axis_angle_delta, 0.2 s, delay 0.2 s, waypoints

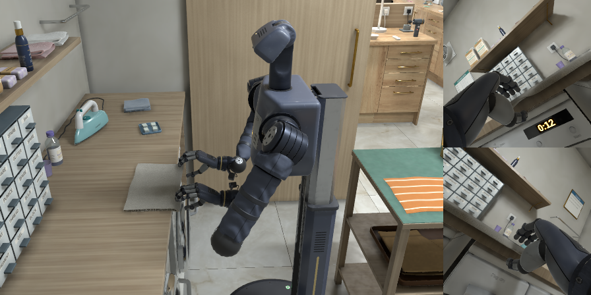R 379 -247 902, 87 0 -50, 50 0 87, 45, tips 15 17 125, 21 76 125, 4 77 126, -13 76 122, -28 79 109. L 380 -14 902, 87 0 -50, -50 1 -87, 44, tips 15 -17 124, 21 -76 125, 4 -77 125, -12 -77 122, -28 -79 109. Base. Camera 298 1268 1774, -4 -89 -45, -100 5 -1

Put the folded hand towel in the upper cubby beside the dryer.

right position: -0.4 0.0 -0.1; gripper: 4.5; thumb: 0.0 0.0 0.0; index: 0.0 0.1 0.0; middle: 0.0 0.0 0.0; ring: 0.0 0.0 0.0; little: -0.1 -0.1 0.0
left position: -0.4 0.0 0.0; gripper: 4.4; thumb: 0.0 0.0 0.0; index: 0.0 0.0 0.0; middle: 0.0 0.0 0.0; ring: 0.0 0.0 0.0; little: 0.0 0.1 0.0
base: 0.0 0.0 0.0
